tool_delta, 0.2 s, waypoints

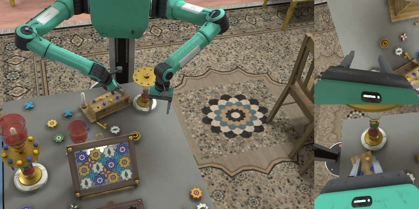R -96 1377 1302, 53 81 23, 41 0 -91, 34. L 102 1312 1118, -3 96 -28, -99 0 11, 75. Base. Camera 2298, 5 75 66, 100 -7 0

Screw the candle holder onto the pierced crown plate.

R500500500 L505520527505494483500 B500500500
